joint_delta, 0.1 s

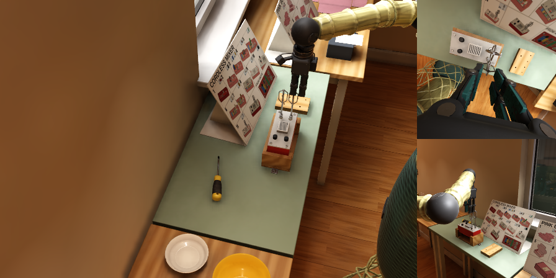R joints 113 73 81 124 -76 -98 43, 567 -359 262, -1 0 -100, 15 -99 0, 25. Torso joints 626. Base. Camera 286 888 1393, 31 -60 -74, -91 -42 -4

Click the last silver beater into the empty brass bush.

R500499500499500500500475 B500500500
